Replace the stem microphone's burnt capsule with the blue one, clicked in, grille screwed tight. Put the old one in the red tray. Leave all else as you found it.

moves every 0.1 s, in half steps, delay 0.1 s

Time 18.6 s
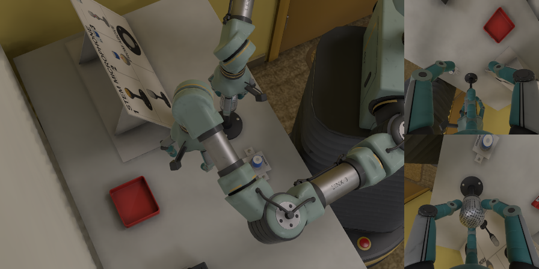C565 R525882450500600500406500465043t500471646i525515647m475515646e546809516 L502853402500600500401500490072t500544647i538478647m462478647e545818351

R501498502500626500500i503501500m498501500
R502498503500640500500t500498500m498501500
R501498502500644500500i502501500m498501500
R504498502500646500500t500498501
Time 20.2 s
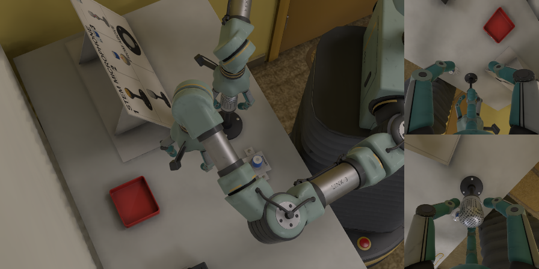C565 R525882450500600500592500539052t500466647i530517647m471517647e544817518 L502853402500600500401500490072t500544647i538478647m462478647e545818351

R504496502500648500500e493528500
R504498502500648500500
R503498500500648500500
R503498500500646500500
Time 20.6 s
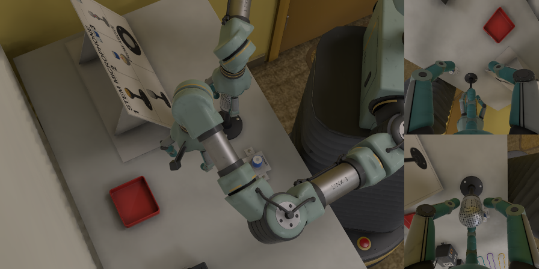C565 R525882450500600500591500458052t500466647i530517647m471517647e543820518 L502853402500600500401500490072t500544647i538478647m462478647e545818351

R503498500500646500500
R503498500500646500500
R502498503500648500500t500505500i495497500m504498500
R502498503500648500500
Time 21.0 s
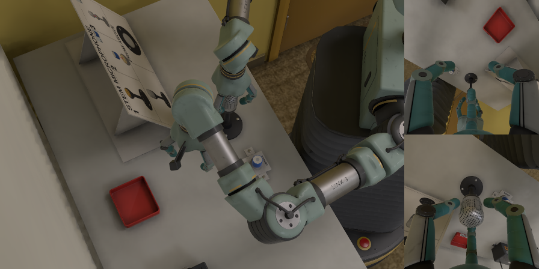C565 R525882450500600500531500405052t500466647i530517647m471517647e542824518 L502853402500600500401500490072t500544647i538478647m462478647e545818351

R502498503500622500500t500506500i495497500m504498500
R503498500500578500500t500504500i496498500m504498500
Rt500507498i491495497m508495498
Rt500513495i483491492m516491493
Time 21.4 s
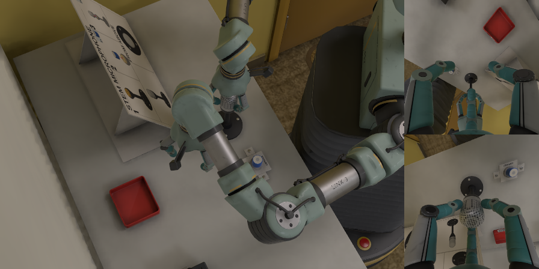C565 R525882450500600500461500408041t500472647i525514647m475515647e541828518 L502853402500600500401500490072t500544647i538478647m462478647e545818351

Rt500512495i485492493m513492494
Rt500510496i488494495m511493495
R504496502498492501500t500508497i489495496m510494496
R504496502498454501500
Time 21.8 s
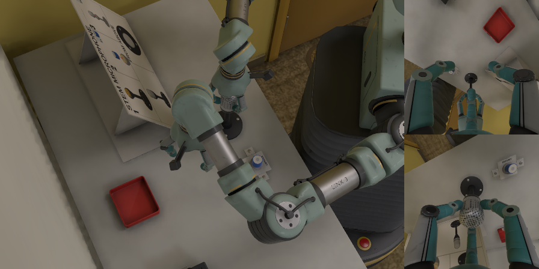C565 R525882450500600500457500410038t500474646i523513646m477514646e541829518 L502853402500600500401500490072t500544647i538478647m462478647e545818351

R504496502500410500500t500509497i489494496
R501496502500374500500
R501496502500358500500
R501496502500354500500t500510496i489492495m513494495e503480498
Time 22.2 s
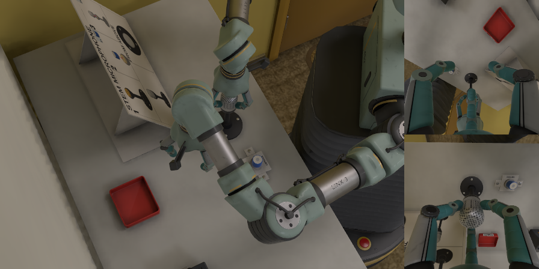C565 R525882450500600500504500400038t500473646i523514646m476513646e542826518 L502853402500600500401500490072t500544647i538478647m462478647e545818351

R503496500500352500500t500511496i487491494m514493494
R503496500500352500500
R503496500500352500500
R503494500500352500500
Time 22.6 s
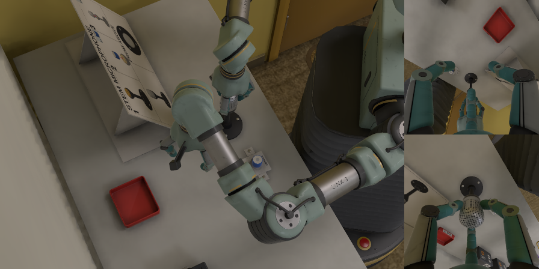C565 R525882450500600500577500436038t500474646i523513646m476513646e542822518 L502853402500600500401500490072t500544647i538478647m462478647e545818351

R504496502498354501500
R504496502498354501500
R504496502498352501500
R504494502500352500500
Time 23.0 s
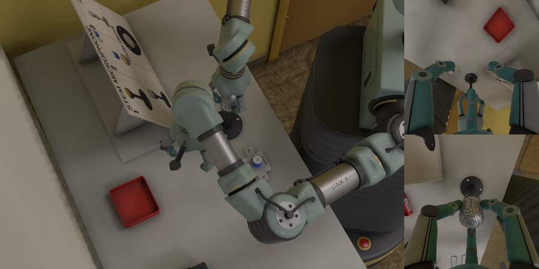C565 R525882450500600500599500513038t500473646i523513646m476513646e543818518 L502853402500600500401500490072t500544647i538478647m462478647e545818351

R504494502500352500500
R503496500500352500500
R504496502500352500500
R504496502500352500500
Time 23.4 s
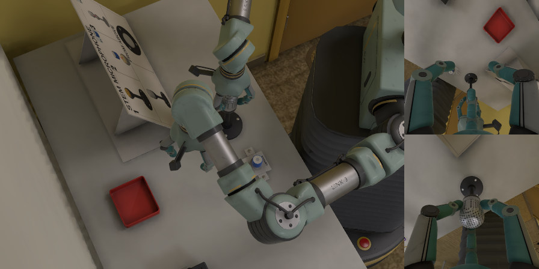C565 R525882450500600500556500583038t500473646i523513646m476513646e544815518 L502853402500600500401500490072t500544647i538478647m462478647e545818351

R504494502500354500500
R504496502500354500500
R504494502498352501500
R504494502498352501500
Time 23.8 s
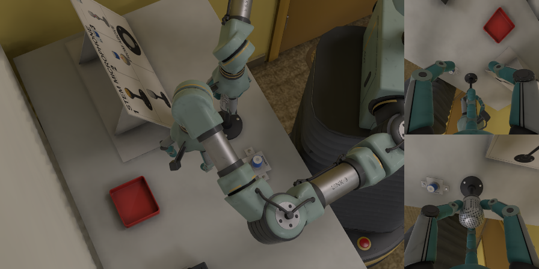C565 R525882450500600500477500597038t500473646i523513646m477513646e545812517 L502853402500600500401500490072t500544647i538478647m462478647e545818351

R504496502498352501500
R504496502500352500500
R504494502501352502500
R504494502501352502500
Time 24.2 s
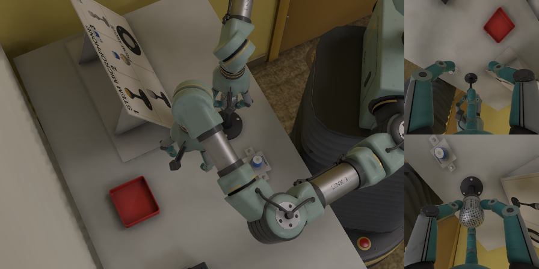C565 R525882450500600500412500548038t500474646i523513646m477514646e546810517 L502853402500600500401500490072t500544647i538478647m462478647e545818351

R504494502500358500500t500508497i490493496m510495496
R504496502500378500500t500503499i497498499m503498499
R504496502500408500500t500499500i501500500m499500500
R504496502500462500500t500498500i502501500m498501500
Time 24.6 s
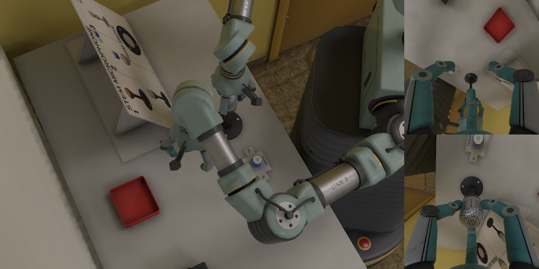C565 R525882450500600500403500474039t500473646i524514647m476514646e546808516 L502853402500600500401500490072t500544647i538478647m462478647e545818351

R501496502500516500500t500497500i503501500m498502500e496514501
R501496502500574500500t500495500i503501500m497502500
R501498502500612500500t500495500i504502500m496502500
R502498503500636500500m497501500
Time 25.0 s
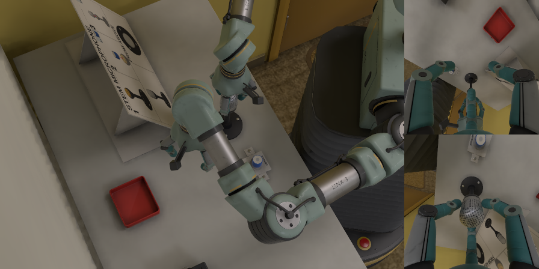C565 R525882450500600500401500484046t500469647i527515647m473516646e546809516 L502853402500600500401500490072t500544647i538478647m462478647e545818351

R504498502500644500500t500498500
R504498502500646500500
R503498500500646500500
R501498502500646500500
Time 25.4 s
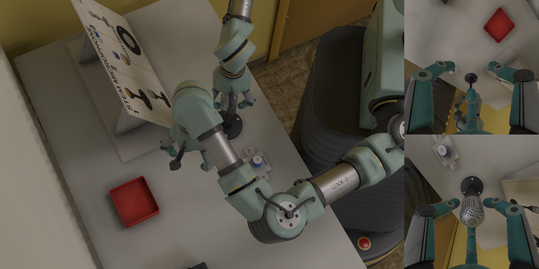C565 R525882450500600500420500560052t500466647i529516647m471516646e546811517 L502853402500600500401500490072t500544647i538478647m462478647e545818351

R501498502500648500500
R504498502500648500500
R504496502500648500500
R504496502500646500500
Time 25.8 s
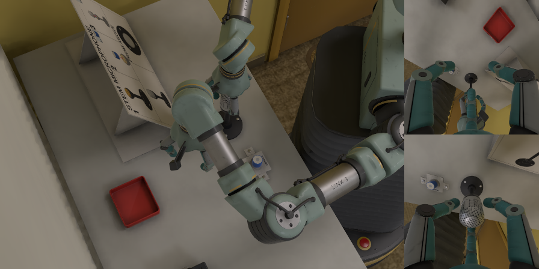C565 R525882450500600500491500600052t500466647i530517647m471516646e545812517 L502853402500600500401500490072t500544647i538478647m462478647e545818351

R501498502500646500500
R504498502500646500500
R501498502500648500500
R503498500500648500500e494522502
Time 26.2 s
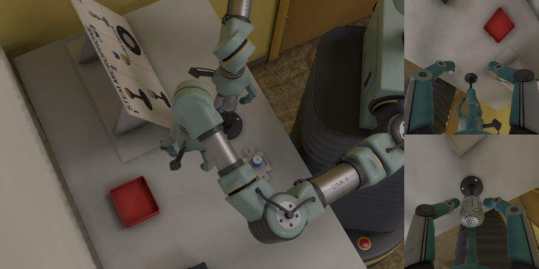C565 R525882450500600500567500574052t500466647i530517647m471516646e545814517 L502853402500600500401500490072t500544647i538478647m462478647e545818351

R503498500500648500500
R504498502500646500500
R504498502500646500500
R502498503500646500500e493528500
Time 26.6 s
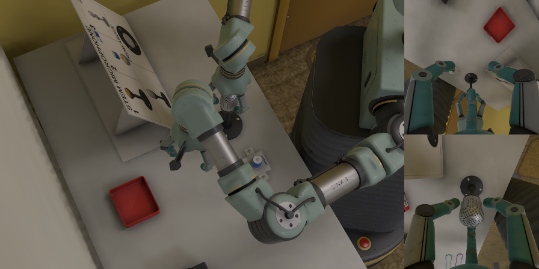C565 R525882450500600500600500500052t500466647i530517647m471516646e544817518 L502853402500600500401500490072t500544647i538478647m462478647e545818351

R501496502500648500500
R503498500500648500500
R503496500500648500500
R504498502500646500500
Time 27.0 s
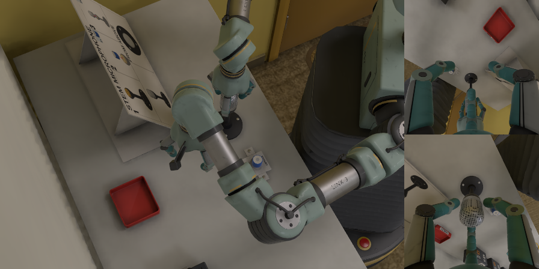C565 R525882450500600500567500426052t500466647i530517647m471516646e543821518 L502853402500600500401500490072t500544647i538478647m462478647e545818351

R504498502500646500500t500504500i495498500m503499500
R504498502500646500500t500505500m504498500
R503498500499640498500t500505500i495497500
R501498502500602500500t500505500i496498499m504498500
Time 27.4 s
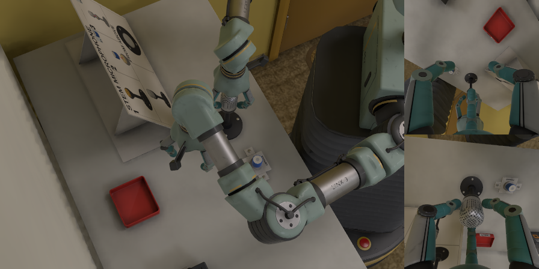C565 R525882450500600500491500400045t500470646i526515647m473515646e542825519 L502853402500600500401500490072t500544647i538478647m462478647e545818351

Rt500501500i499499499m501499500
Rt500507498i490495496m508495497
Rt500515494i479489491m519489492
Rt500522490i472485485m526484486
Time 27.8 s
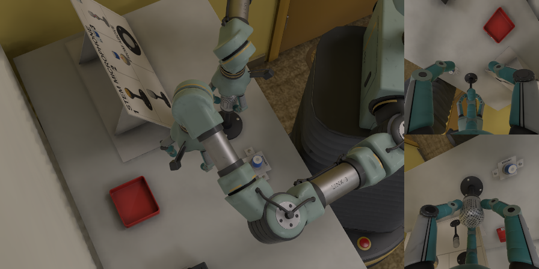C565 R525882450500600500458500409040t500472646i524513646m476514646e542827518 L502853402500600500401500490072t500544647i538478647m462478647e545818351

Rt500520491i474486486m524486487
Rt500518492i476487487m522487488
R504496502500492500500t500517493i478488489m521488490
R504496502500454500500t500516493m520488490
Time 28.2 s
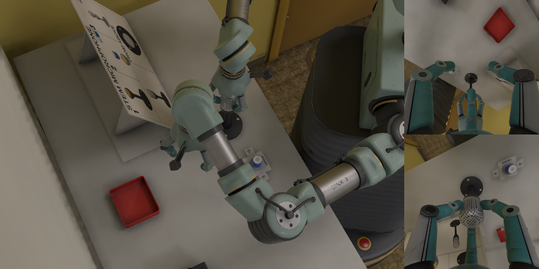C565 R525882450500600500458500409037t500474646i523513646m476513646e542828518 L502853402500600500401500490072t500544647i538478647m462478647e545818351

R504496502500410500500i479488489m520489490
R501496502500374500500
R501496502500360500500i480487490m521490490e503480498
R501496502500354500500
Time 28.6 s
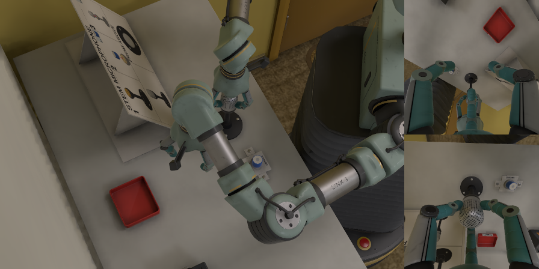C565 R525882450500600500506500400037t500473646i522513646m476513646e542825518 L502853402500600500401500490072t500544647i538478647m462478647e545818351

R503496500498354501500
R503496500500352500500
R503496500500352500500
R503496500500352500500
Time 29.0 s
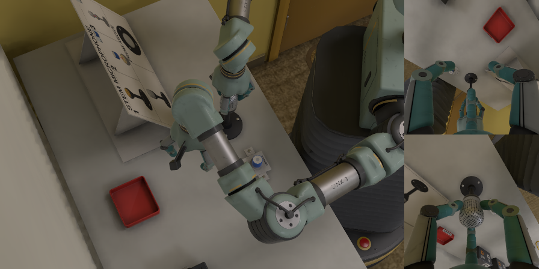C565 R525882450500600500577500436037t500473646i522513646m476513646e543821518 L502853402500600500401500490072t500544647i538478647m462478647e545818351

R503496500500352500500
R503496500498352501500
R503496500498352501500
R504496502498354501500
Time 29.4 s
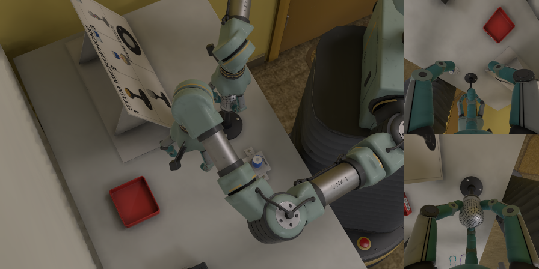C565 R525882450500600500599500515038t500473646i523513646m476513646e544817518 L502853402500600500401500490072t500544647i538478647m462478647e545818351

R504496502501354502500
R504496502501354502500
R504496502500352500500
R504494502500352500500
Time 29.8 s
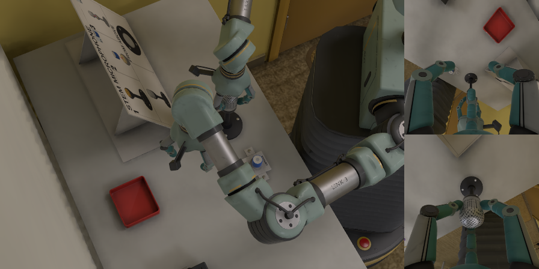C565 R525882450500600500556500583038t500473646i523513646m476513646e545814517 L502853402500600500401500490072t500544647i538478647m462478647e545818351

R504496502500352500500
R504496502500352500500
R504496502500352500500
R504494502500352500500t500515494i480487490m521491490
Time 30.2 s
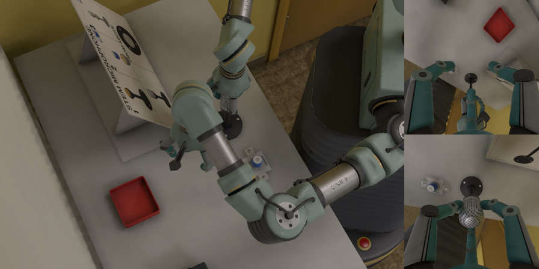C565 R525882450500600500476500597038t500473646i523513646m476513646e545811517 L502853402500600500401500490072t500544647i538478647m462478647e545818351

R504494502500354500500
R504494502500354500500
R504496502500354500500
R504496502500352500500
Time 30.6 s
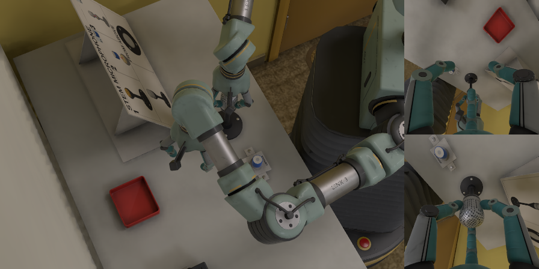C565 R525882450500600500412500548038t500474646i523513646m477514646e546809516 L502853402500600500401500490072t500544647i538478647m462478647e545818351

R504496502500356500500t500511495i485491493m515492493
R504496502500376500500t500504499i495497498m505497498
R504496502500408500500t500499500i501500500m499500500
R502496503500464500500t500498500i502501500m499501500e497508500
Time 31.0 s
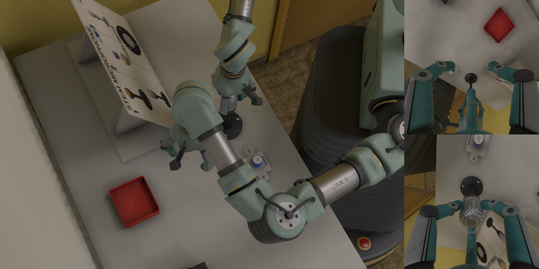C565 R525882450500600500404500473039t500473646i523514646m476514646e546808516 L502853402500600500401500490072t500544647i538478647m462478647e545818351

R502496503500518500500t500497500i503501500m498502500
R501496502500574500500t500496500i503501500m497502500
R503498500500612500500
R503498500500634500500m499501500
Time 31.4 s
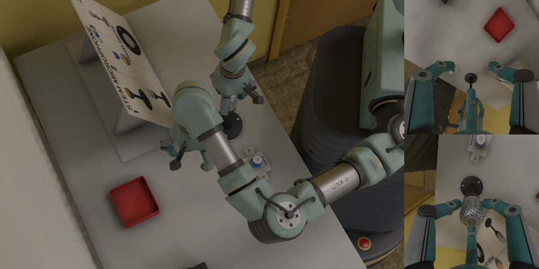C565 R525881450500600500401500484046t500469646i527515647m473516646e546809516 L502853402500600500401500490072t500544647i538478647m462478647e545818351

R503498500500642500500t500498500i502501500m499501500
R502498503498646501500i502501500
R502498503498646501500
R504498502498648501500i501501500m499500500
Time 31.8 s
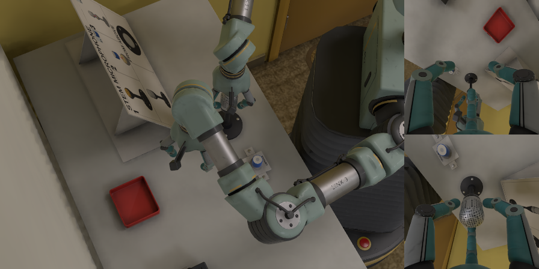C565 R525881450500600500420500560050t500467646i529516647m472517646e546810516 L502853402500600500401500490072t500544647i538478647m462478647e545818351

R503496500500648500500
R503496500500648500500
R501498502500646500500e493522505
R504498502500646500500
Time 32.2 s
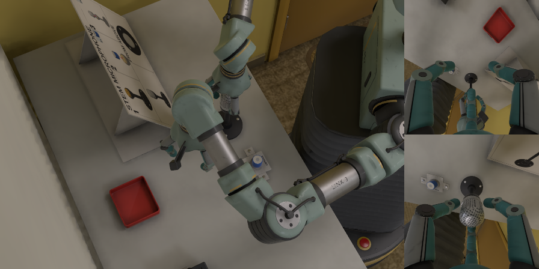C565 R525881450500600500490500600051t500467646i529517647m471517646e546811517 L502853402500600500401500490072t500544647i538478647m462478647e545818351

R502498503500646500500t500499500
R502498503500648500500
R501498502500648500500
R503498500500648500500
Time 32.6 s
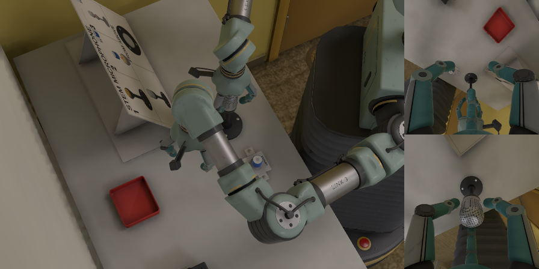C565 R525881450500600500567500574052t500466646i529517647m471517646e545814517 L502853402500600500401500490072t500544647i538478647m462478647e545818351

R504496502500646500500
R504498502498646501500
R504498502500646500500
R503498500500648500500
